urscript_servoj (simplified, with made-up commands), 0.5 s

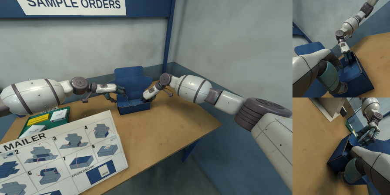R joints 100 29 -81 79 103 -55 -77, 816 22 25, 32 12 -94, -33 94 1, 3, tips 22 48 153, 28 72 154, 6 72 153. L joints 103 65 -88 100 132 -29 -65, 756 228 108, 27 -34 -90, -37 83 -42, 55, tips 22 -20 154, 30 -95 155, 6 -95 155. Torso joints 425. Base. Head 3 40. Camera 225 4 568, 77 4 -64, 5 -100 0
right: servoj([1.7409, 0.5124, -1.4096, 1.3809, 1.7971, -0.9606, -1.3392])
right: rq_move(248)
right: set_thumb([0.022, 0.048, 0.153])
right: set_index([0.028, 0.072, 0.154])
right: set_middle([0.006, 0.072, 0.153])
left: servoj([1.8005, 1.1399, -1.5383, 1.7458, 2.3064, -0.5104, -1.1399])
left: rq_move(137)
left: set_thumb([0.022, -0.020, 0.154])
left: set_index([0.030, -0.095, 0.155])
left: set_middle([0.006, -0.095, 0.155])
set_torso([0.425])
set_base([0.000, 0.000, 0.0000])
set_head([0.0513, 0.6985])

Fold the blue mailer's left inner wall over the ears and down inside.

right: servoj([1.7371, 0.5093, -1.4100, 1.3737, 1.7975, -0.9580, -1.3439])
right: rq_move(255)
right: set_thumb([0.026, 0.076, 0.141])
right: set_index([0.029, 0.053, 0.146])
right: set_middle([0.007, 0.063, 0.149])
left: servoj([2.0081, 1.1203, -1.8070, 1.8335, 1.8746, -0.3807, -0.7912])
left: rq_move(144)
left: set_thumb([0.022, -0.023, 0.153])
set_base([0.000, 0.000, -0.0001])
